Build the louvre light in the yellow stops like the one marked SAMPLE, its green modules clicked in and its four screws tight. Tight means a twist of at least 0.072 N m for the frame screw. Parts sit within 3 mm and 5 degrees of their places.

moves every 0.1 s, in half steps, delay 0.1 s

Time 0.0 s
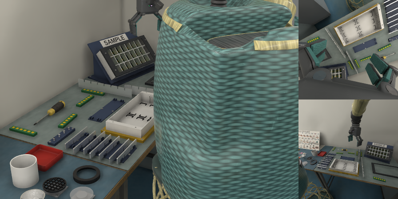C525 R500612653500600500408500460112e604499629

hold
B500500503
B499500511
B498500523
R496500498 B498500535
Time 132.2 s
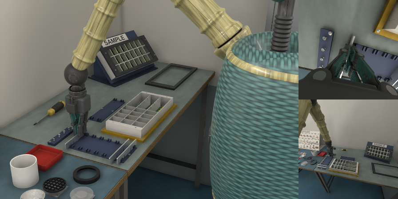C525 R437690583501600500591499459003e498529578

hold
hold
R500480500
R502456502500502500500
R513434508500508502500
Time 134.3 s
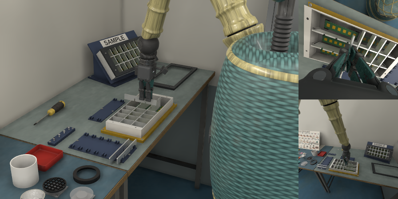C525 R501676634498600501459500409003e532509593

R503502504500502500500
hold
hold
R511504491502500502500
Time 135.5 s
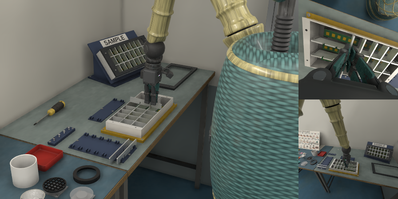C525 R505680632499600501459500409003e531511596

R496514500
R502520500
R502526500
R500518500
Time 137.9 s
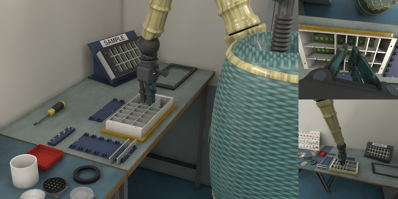C525 R501673621500600500441500419013e538505591

Re530502534
Re530502534
Re532504534
R495498477500512500500e511500509
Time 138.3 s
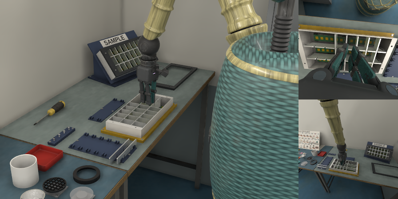C525 R502673622500600500441500420013e545505599

R480500431500536500500e468490452
R471498394500556498500e439486410
R467498379500562498500
R469496379500562500500
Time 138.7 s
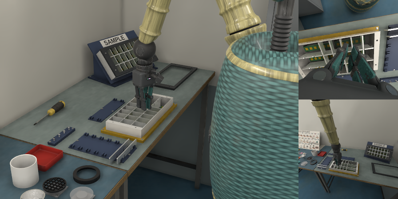C525 R496673602501600501416501446013e534503582

R470498387500562502500
R470500387498564502500
R468498383498564502500
R466498383500562502500
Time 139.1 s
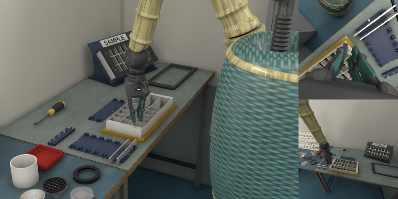C525 R488673573500600501400500497013e525502556

R468500385498562500500e483504393
R469510391498558500500e483512411
R473526410498550502500e470522430
R482538437498536502500
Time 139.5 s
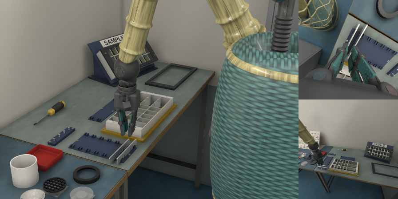C525 R482677551500600501407500537013e520505533

R490542470498516502500
R497534494498504502500
R500516502
hold
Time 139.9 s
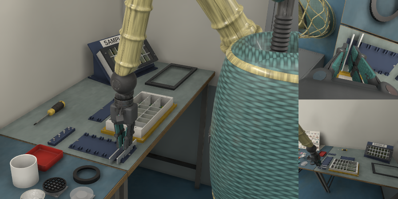C525 R481683549500600500409500541013e513510534

hold
hold
R496516500
R494532497
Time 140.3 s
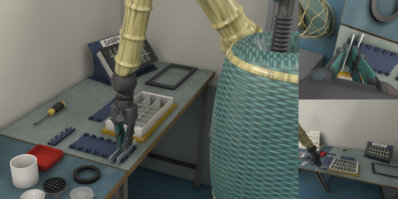C525 R481684549500600500409500541013e512511535

R496536498
R498530500
R502516500
hold
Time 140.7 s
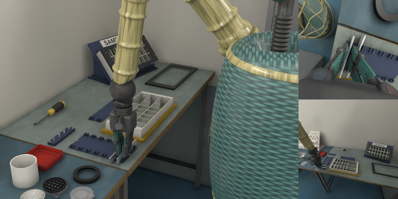C525 R481690549500600500409500541013e506515538

hold
R500498500500500500487
hold
hold
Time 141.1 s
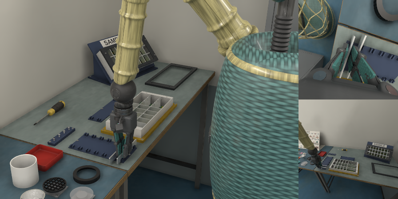C525 R481690549500600500409500541004e506515538

hold
hold
hold
R500480500
R500456502
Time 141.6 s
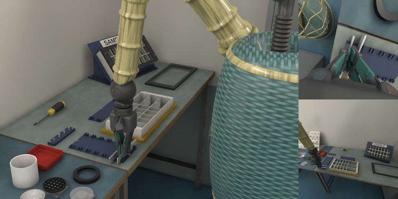C525 R481689549500600500409500541003e507514537

R504434515500492500500
R510428533500482500500
R520450569500468500500
R526480600500452500500
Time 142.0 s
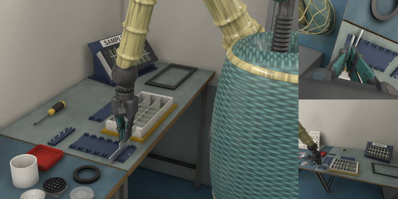C525 R483675557499600500404499528003e520504540

R528498612500446498500
R530502615502446498500
R531500611504446500500
R531500611504444500500
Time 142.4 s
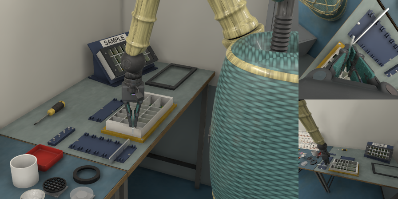C525 R490675582499600500401499487003e525503565

R530502615504444500500
R528502614504446500500
R528500612504446500500e550510599
R530500613502444500500e558512600
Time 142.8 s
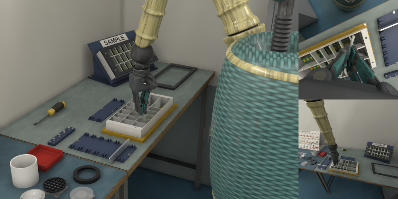C525 R496675607499600501415499447003e536505588

R530500615502444500500e563516596
R528502612504446500500
R525502604504450500500
R523502592502456500500
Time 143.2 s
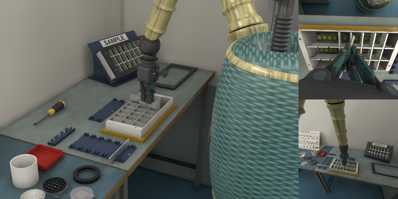C525 R503675632498600500443499418003e551509609

R518506569502466500500
R511510544502478500500
R503506521502490500500
hold
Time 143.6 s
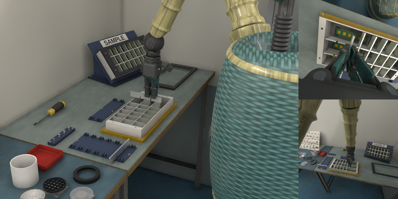C525 R505676643497600500459499409003e559513619

hold
hold
R513504494504500502500
R524508489503500504500
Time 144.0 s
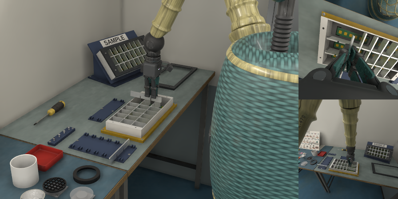C525 R507677642497600502459500409003e558512617

R517510490
R506512497502500500500
R502510498
R502504496
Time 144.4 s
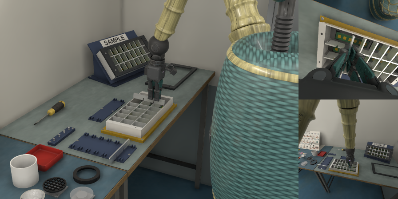C525 R509679641496600503459501409003e556512617

R502504498497500496500
R500506500495500491500
R496512501497500494500
R498514502
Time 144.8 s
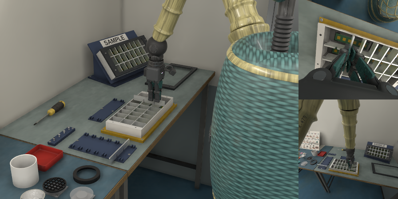C525 R509681641500600501459500409003e554514619

R500520498
R500524498
R500518500
hold
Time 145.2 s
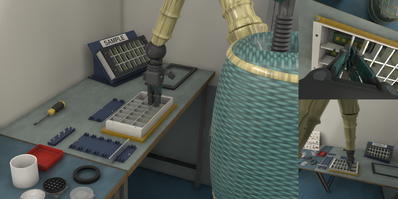C525 R509685641500600501459500409003e551516620

hold
hold
R500500500
hold
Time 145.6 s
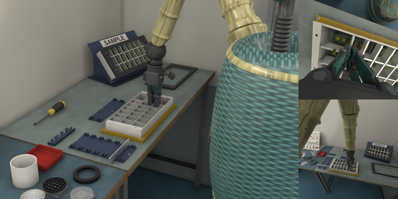C525 R509685641500600501459500409003e551516620

hold
hold
R500500500500500500510
R500500500500500500507
hold
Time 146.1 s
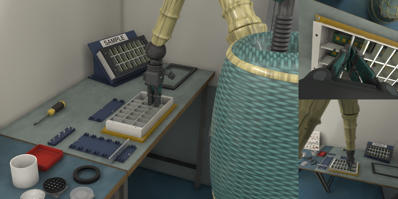C525 R509685641500600501459500409013e551517620

hold
R498496498
R500476498
R499450494500498498500
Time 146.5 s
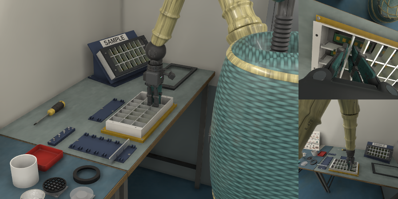C525 R509684641500600500459500409013e553515619

R488442464500482498500
R475450426500460500500
R464470403500446500500
R459490392500440500500
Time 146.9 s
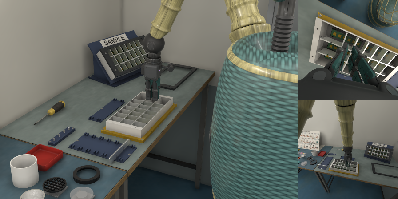C525 R505673631500600501479501402013e556508611

R459500388498438500500e469496476
R459500388498436500500e470500482
R459500388498436502500e466500480
R460500386498438502500e462502479
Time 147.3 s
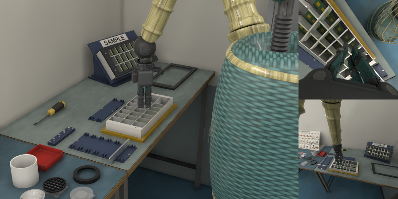C525 R496673606500600501526501403013e547507603

R460500386498438500500
R459500388498436500500
R459500388498436502500
R459502388496438501500
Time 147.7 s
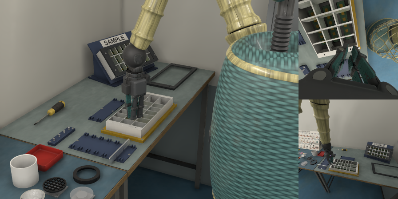C525 R487673581500600501568501427013e537507596

R464516401496446500500
R469536422498456500500
R482544451498472502500
R492542481
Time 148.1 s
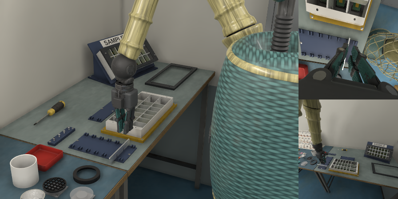C525 R480678561501600501590500457013e522512588

R500526498e474518497
Re495508509
hold
hold
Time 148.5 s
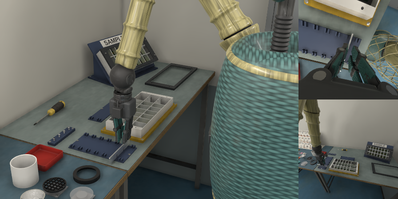C525 R480683561500600500591500459013e519514588

R498516502
R498532504
R498536502500500498500
R498530500
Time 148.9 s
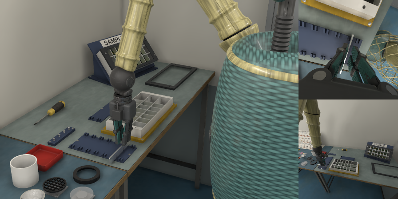C525 R479687561500600500591500459013e513517585

R500516500
R500504500
hold
R502500500500500500487
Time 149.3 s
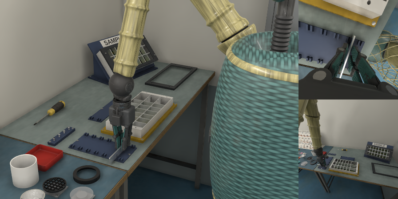C525 R479690561500600500591499459013e511519583

hold
hold
hold
hold
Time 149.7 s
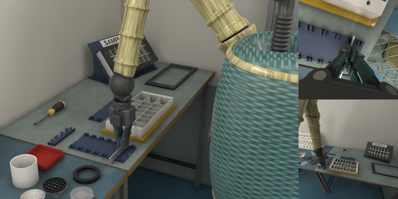C525 R479690561501600500591499459003e511519584

hold
R498478498
R500456502500502500500
R506436515500508502500
R512428530500516502500
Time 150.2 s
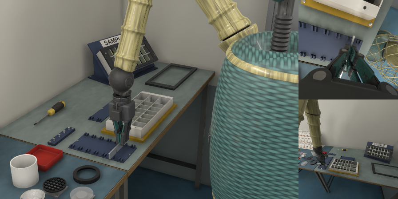C525 R480682563500600500590500456003e521514589

R520450563500532500500
R531478594500546498500
R535496607500554500500
R537500609500556500500
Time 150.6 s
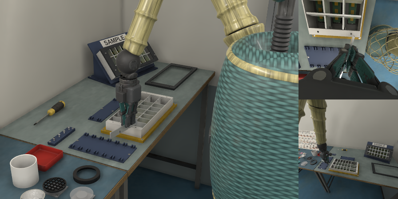C525 R487675584499600498568500427003e537510600

R537500607502556500500e550496536
R537500609502556500500e546498532
R537502611502554498500e543498528
R537500611502554498500
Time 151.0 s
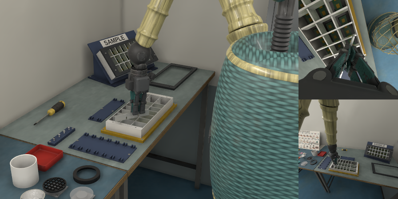C525 R494675605498600498537499407003e549510610

R537500609502556500500
R537500611502556500500
R537500611502556498500
R537500609502556498500
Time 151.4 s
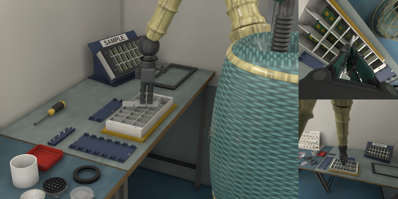C525 R502675629498600499495499400003e559511617

R534502601504550500500
R529502588504544500500e516508518
R522504565502534498500
R515508544502522498500
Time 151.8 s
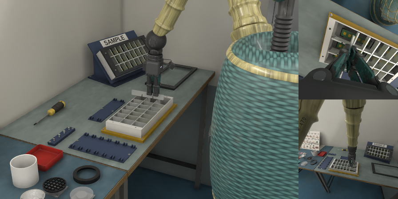C525 R509675648497600500463499407003e564513622

R505506521502510500500
R501500506
hold
hold
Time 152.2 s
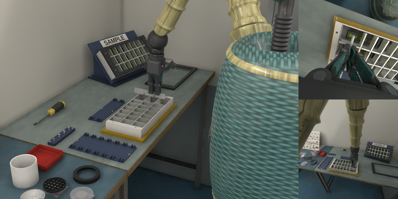C525 R510676651497600501459500409003e564514623

R511506493502500502500
R522510489503500504500
R517510492
R506512497
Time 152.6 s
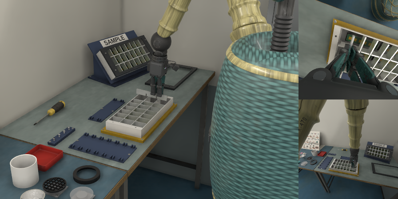C525 R513678650495600503459500409003e563513622

R502510498
R502504498500500498500
R502502498499500494500
R498504498495500491500
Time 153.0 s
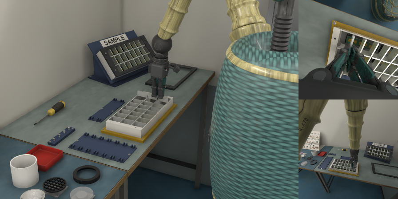C525 R513680650497600502459501409003e561514622

R496510500497500494500
R498516502
R500520500
R500524498
